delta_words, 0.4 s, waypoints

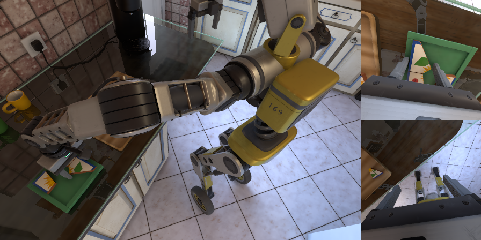R 100 423 727, 0 100 0, 81 0 59, 110. L -315 616 250, 0 100 0, -46 0 -89, 63. Base. Camera 1551, 2 82 58, 100 -3 0

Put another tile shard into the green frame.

L right 2 up 24 away 5 cw 1 B500500500
